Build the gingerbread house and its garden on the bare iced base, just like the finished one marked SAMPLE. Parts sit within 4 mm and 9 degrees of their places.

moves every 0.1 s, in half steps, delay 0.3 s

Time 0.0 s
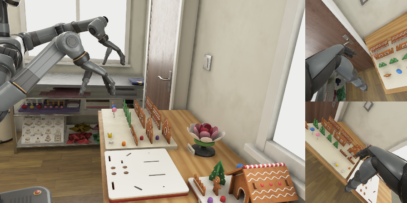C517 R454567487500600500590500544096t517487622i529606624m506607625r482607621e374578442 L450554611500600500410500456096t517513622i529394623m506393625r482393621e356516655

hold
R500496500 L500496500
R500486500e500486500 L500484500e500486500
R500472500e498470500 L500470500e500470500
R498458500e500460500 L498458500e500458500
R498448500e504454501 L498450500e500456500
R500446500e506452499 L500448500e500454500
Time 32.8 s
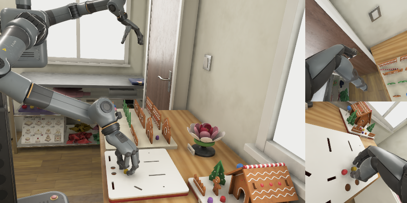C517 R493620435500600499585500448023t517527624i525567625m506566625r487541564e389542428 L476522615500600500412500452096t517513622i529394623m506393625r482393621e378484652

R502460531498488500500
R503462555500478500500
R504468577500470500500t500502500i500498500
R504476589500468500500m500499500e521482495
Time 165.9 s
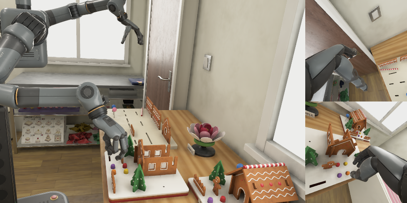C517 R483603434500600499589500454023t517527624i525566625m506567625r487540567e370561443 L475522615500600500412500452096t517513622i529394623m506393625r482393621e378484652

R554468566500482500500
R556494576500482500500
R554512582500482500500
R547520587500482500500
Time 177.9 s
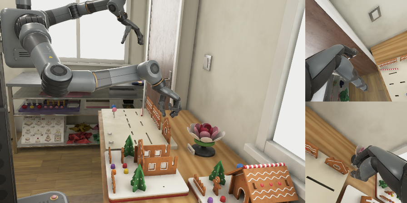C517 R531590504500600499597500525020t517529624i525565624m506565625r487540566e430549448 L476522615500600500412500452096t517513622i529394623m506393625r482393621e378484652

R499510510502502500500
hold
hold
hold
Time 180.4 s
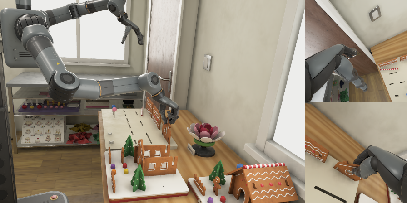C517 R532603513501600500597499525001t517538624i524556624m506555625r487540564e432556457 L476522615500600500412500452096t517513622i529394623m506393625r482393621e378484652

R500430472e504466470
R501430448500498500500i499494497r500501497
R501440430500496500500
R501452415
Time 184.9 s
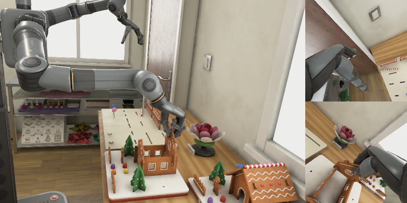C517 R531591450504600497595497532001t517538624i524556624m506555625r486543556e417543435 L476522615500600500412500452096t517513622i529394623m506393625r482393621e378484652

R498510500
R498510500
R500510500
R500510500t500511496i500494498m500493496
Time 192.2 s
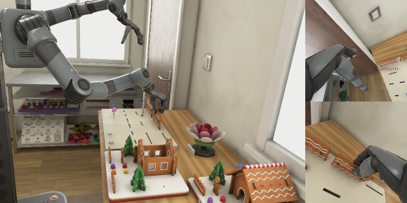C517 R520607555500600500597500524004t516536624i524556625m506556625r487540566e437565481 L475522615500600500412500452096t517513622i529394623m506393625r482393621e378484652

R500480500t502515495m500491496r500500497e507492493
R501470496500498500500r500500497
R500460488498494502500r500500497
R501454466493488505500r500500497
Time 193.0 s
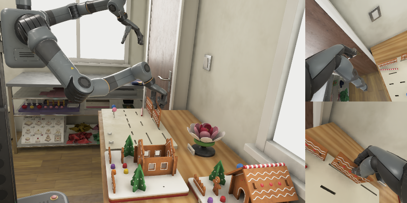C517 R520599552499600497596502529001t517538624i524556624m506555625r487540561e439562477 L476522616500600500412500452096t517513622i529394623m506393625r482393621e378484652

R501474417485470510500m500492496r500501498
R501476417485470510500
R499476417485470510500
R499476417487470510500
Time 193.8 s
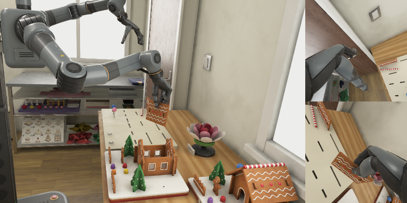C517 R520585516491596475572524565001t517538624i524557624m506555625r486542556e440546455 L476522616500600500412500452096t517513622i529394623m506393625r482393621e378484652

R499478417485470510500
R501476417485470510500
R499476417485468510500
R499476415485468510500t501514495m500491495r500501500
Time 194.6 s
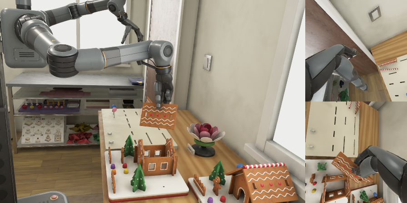C517 R519575478495587450531548582001t517538624i524557624m506555625r486542556e438531444 L476522615500600500412500452096t517513622i529394623m506393625r482393621e378484652

R499496415485470510500
R499516419485470510500
R499538429485470510500
R499562447485470508500
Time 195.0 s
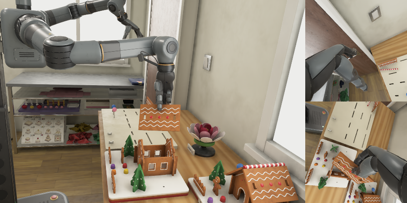C517 R519570462501581442511558581001t517538624i524557624m506554625r486543556e436525441 L476522615500600500412500452096t517513622i529394623m506393625r482393621e378484652

R499576466487472508500
R498572482489480507500
R499558496494486503500
R498538500
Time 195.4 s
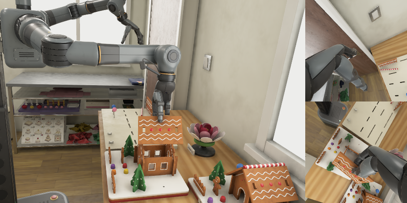C517 R519576445509575434489566574001t517538624i524557624m506554625r486543556e435524440 L475522615500600500412500452096t517513622i529394623m506393625r482393621e378484652

R498522500498498500500
R498514500
R498510502500500500500
R500506500
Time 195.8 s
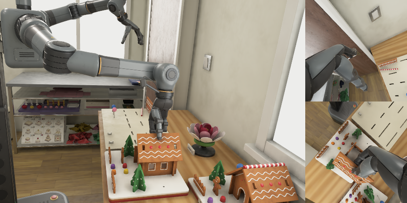C517 R519591441515571431476570567001t517538624i524557624m506554625r486543556e436529442 L476522615500600500412500452096t517513622i529394623m506393625r482393621e378484652

hold
hold
hold
hold
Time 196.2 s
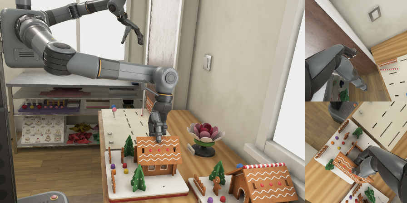C517 R519593441515571431476570567001t517538624i524557624m506554625r486543556e436530442 L476522615500600500412500452096t517513622i529394623m506393625r482393621e378484652

hold
R498500502500498500500
R499500504496494501500
R499502506494490501500
R499504508
R497504508
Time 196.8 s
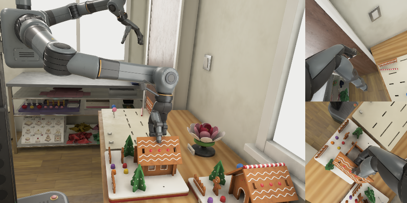C517 R519593441516571431475570567001t517538624i524557624m506554625r486543556e436530442 L476522615500600500412500452096t517513622i529394623m506393625r482393621e378484652

R497506508
R497506506
R499506506
R499506506
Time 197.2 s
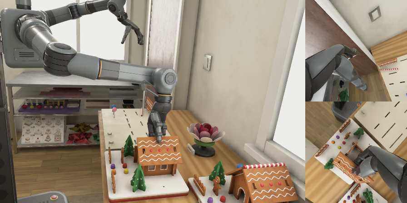C517 R519594443519569430472572563001t517538624i524557624m506554625r486543556e436531442 L476522615500600500412500452096t517513622i529394623m506393625r482393621e378484652

R497506506
R497504508t500514495m500490494
hold
hold
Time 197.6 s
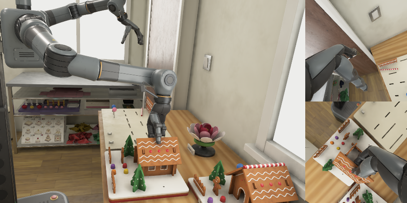C517 R518596444518569430472572564001t517538624i524557624m506554625r486543556e436532443 L476522615500600500412500452096t517513622i529394623m506393625r482393621e378484652

hold
Rt500507498i500497499m500495498
Rt500501500i500501500m500500501
Rt500499500m500501500
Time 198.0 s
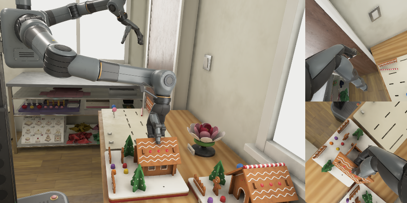C517 R518596445518569430472572563002t516537624i524556624m506554624r486543556e436532443 L476522615500600500412500452096t517513622i529394623m506393625r482393621e378484652

Rt500499500i500502500m500502500
Rt500498499i500502500m500502499
Rt500498499i500503500m500503499
Rt500493499i501506500m500507500r500498504
R500500500t500495500i500504500r500497506
Rr500497507
Rm500502500r500499506
Rr500500504
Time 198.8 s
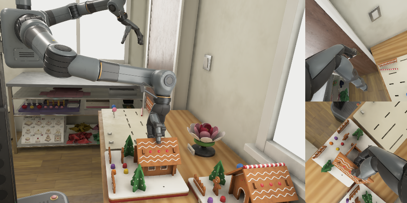C517 R518596445519569430472572564010t516533623i525561624m506559624r486543557e436532443 L476522615500600500412500452096t517513622i529394623m506393625r482393621e378484652

Rt500501500
Rr500500501
Rr500500501
hold
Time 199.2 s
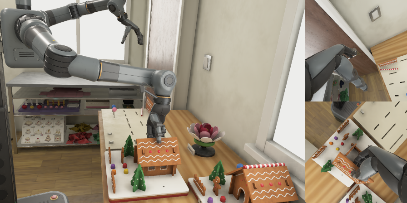C517 R518596445519569430472572563017t516529624i525563624m506563624r487540565e436532443 L476522615500600500412500452096t517513622i529394623m506393625r482393621e378484652

R497496504
R494488511
R493480521
R494474529
R494478542504506503500t500498500i500502500m500502500
R497488556509512507500
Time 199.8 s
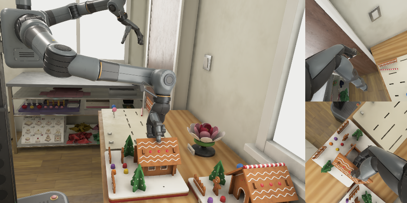C517 R518595446519569430472572564017t516530624i525563624m506563624r487540567e436531442 L476522615500600500412500452096t517513622i529394623m506393625r482393621e378484652

R501496565513518510500
R504498563517524512500
R504498559518526513500
R502496557520526513500
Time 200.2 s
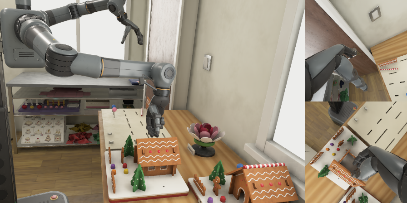C517 R516591455514572432473569567019t516529624i525564624m506565624r487540567e437532444 L475522615500600500412500452096t517513622i529394623m506393625r482393621e378484652

R500496557520526513500
R500498557518526515500
R502498557518528515500
R502498557520528513500
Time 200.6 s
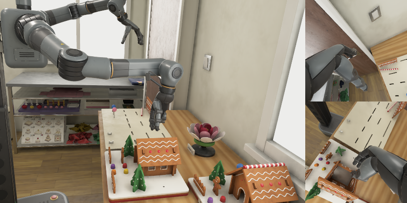C517 R517591469495581441481557580021t516528624i525565624m506565624r487540567e443536452 L476522616500600500412500452096t517513622i529394623m506393625r482393621e378484652

R502498557520526513500
R500498557520526513500
R501498555518526513500
R501500555518526513500
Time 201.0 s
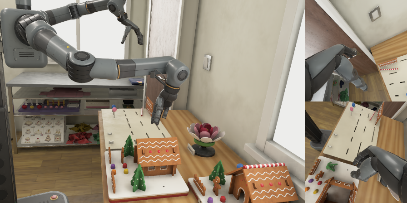C517 R516591482475587457493543590021t516528624i525565624m506565624r487540567e448538460 L476522616500600500412500452096t517513622i529394623m506393625r482393621e378484652

R502498557520526513500
R501500555520528513500
R501500555518528513500
R499500554518526515500
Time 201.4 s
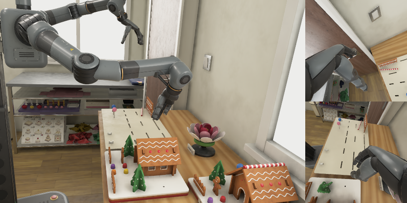C517 R516591495460588477508529595021t516528624i525565624m506565624r487540567e450540466 L475522615500600500412500452096t517513622i529394623m506393625r482393621e378484652

R501500555520526513500
R500502557520526513500
R499502554520526513500e490518503
R499502554518528513500
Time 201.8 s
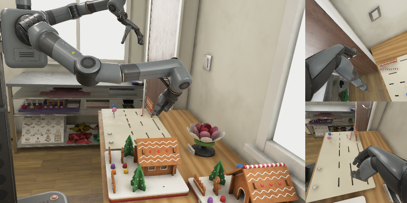C517 R516591508448585499526517595021t516528624i525565624m506565624r487540567e451543470 L476522615500600500412500452096t517513622i529394623m506393625r482393621e378484652

R499502554518528513500
R497504556520526513500
R497506554520526513500
R498506556520526513500
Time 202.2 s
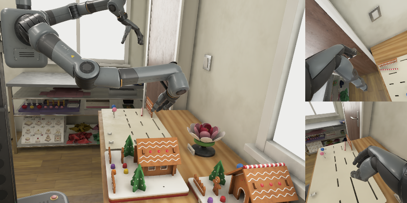C517 R516591521442578523544506590021t516528624i525565624m506565624r487540567e449547471 L476522616500600500412500452096t517513622i529394623m506393625r482393621e378484652

R499506554518528515500
R497508554518528515500
R495510556520526513500
R497510556520526513500
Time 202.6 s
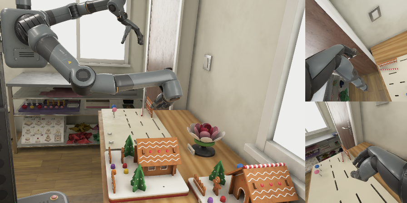C517 R516592534442567545560498580021t516528624i525565624m506565624r487540567e445554473 L476522615500600500412500452096t517513622i529394623m506393625r482393621e378484652

R497512556520528513500
R495516556518528513500
R495518554518528513500
R495520554520526513500
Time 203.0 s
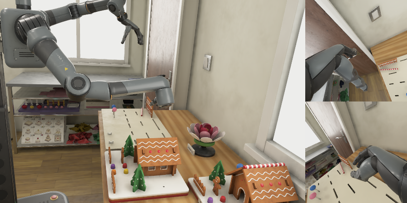C517 R516593547446553566575495565021t516528624i525565624m506565624r487540567e439562475 L475522615500600500412500452096t517513622i529394623m506393625r482393621e378484652

R495526554520526513500
R495532550518528515500
R496538546517526512500
R495546540517522510500
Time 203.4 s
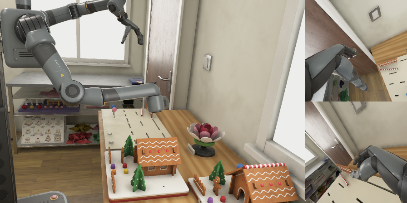C517 R516596558456540581587495550021t516528624i525565624m506565624r487540567e431569480 L476522615500600500412500452096t517513622i529394623m506393625r482393621e378484652

R496544530513518508500
R498536516507512505500
R499524504504506503500
R500510500
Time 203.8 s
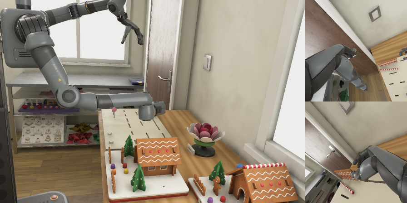C517 R515605570471522593595498530021t516528624i525565624m506565624r487540567e424575488 L475522615500600500412500452096t517513622i529394623m506393625r482393621e378484652

hold
hold
hold
hold
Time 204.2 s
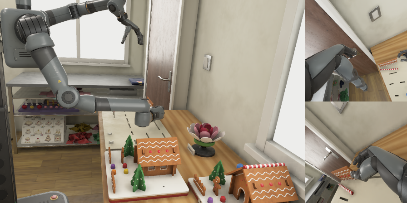C517 R515610572476517596597500524021t516528624i525565624m506565624r487540567e423576491 L476522616500600500412500452096t517513622i529394623m506393625r482393621e378484652

Re506496489
Re511494481
hold
hold
hold
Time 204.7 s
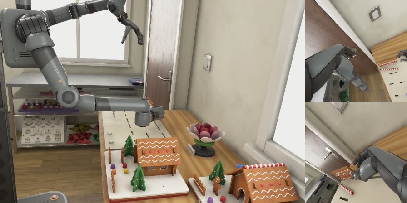C517 R515610572476518595597500524021t516528624i525565624m506565624r487540567e423576491 L476522616500600500412500452096t517513622i529394623m506393625r482393621e378484652

R497500508
R496502518t501504500i500499500m500498500
R493502525500502502500t501506500i500497500m500495500
R492504529t500506500i500497500
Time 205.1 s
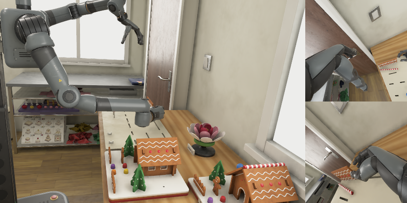C517 R515610572476518595597500524021t516528624i525565624m506565624r487540567e424576489 L476522615500600500412500452096t517513622i529394623m506393625r482393621e378484652

R493504525t500505500i500496500m500495500
R496502518t500505500i500496500m500495500
R497502508t500505500i500496500m500495500
Rt500505500i500496500m500495500
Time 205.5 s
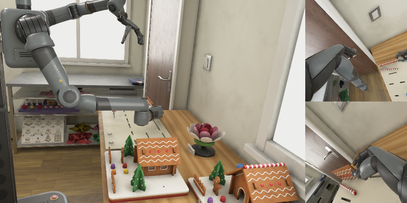C517 R514611577477517596597501524013t517533624i525563624m506561624r487540567e424576491 L476522615500600500412500452096t517513622i529394623m506393625r482393621e378484652

Rt500500499i500496501m500500499
Rt500500499i500496500m500500499
Rt500502499i500498500m500498499
Rt501513497i500496498m500494498r500500499
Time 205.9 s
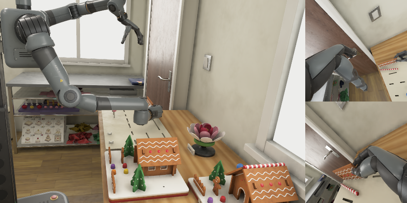C517 R513611579477518596597501524004t517537624i525559624m506557625r487540567e424576493 L476522616500600500412500452096t517513622i529394623m506393625r482393621e378484652

Rt502522492i499492496m500490496r500500497
Rt504528488i499488495m500487494
Ri499487495r500500497
R500492500t504525489r500500497
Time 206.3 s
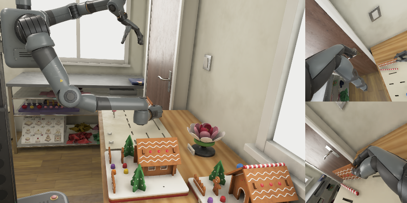C517 R513611579477518596597501524003t517537624i524556625m506557625r487540566e424576493 L475522616500600500412500452096t517513622i529394623m506393625r482393621e378484652

R500480500m500487493r500500497
R500466498r500500497
R501456492e502496470
R510446471499502506500r500501497
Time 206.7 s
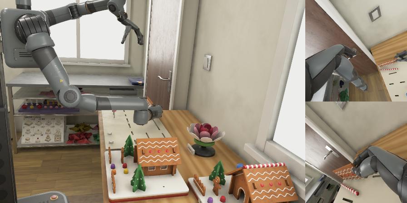C517 R513611579477518596597501523000t517540623i524556625m506556625r487540563e424576492 L476522616500600500412500452096t517513622i529394623m506393625r482393621e378484652

R517444452496506512500
R520454444490510517500
R517466448487514522500i499487494m500488494r500501499
R515476450487518524500
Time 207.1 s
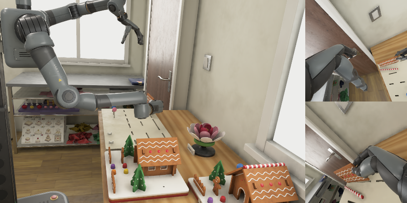C517 R514601577477518596597502523000t517539623i524556625m506556624r487540559e424575485 L476522616500600500412500452096t517513622i529394623m506393625r482393621e378484652

R513482449487520524500
R513482447487522524500r500501499
R514484443485522524500
R512486439485524522500
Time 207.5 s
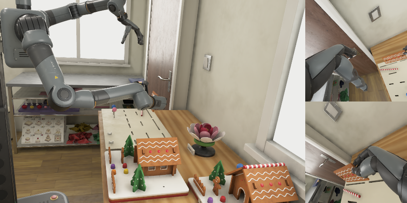C517 R518594566483523596598516514000t517539623i524556625m506556624r487542557e424572472 L476522615500600500412500452096t517513622i529394623m506393625r482393621e378484652

R512486437485526520500
R511488433485526520500
R507488430485526518500
R506488426486528516500
